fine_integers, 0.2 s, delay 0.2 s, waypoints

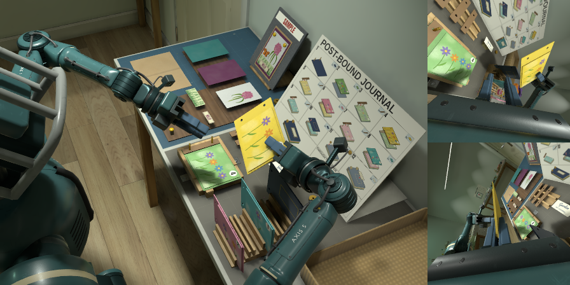R 575 -12 248, -12 97 -21, 66 -8 -75, 4. L 472 153 180, 67 -58 -46, 12 -53 84, 25. Base. Camera 146 -652 1021, 29 64 -71, 92 -40 0
57474,-1160,24833,-16528,-7158,-4114,360,47158,15299,17995,20574,5599,7232,2473,0,0,0

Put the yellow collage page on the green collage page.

58122,658,25260,-16423,-4632,-2565,0,46966,12743,20284,18312,6434,7406,2473,10,-28,1
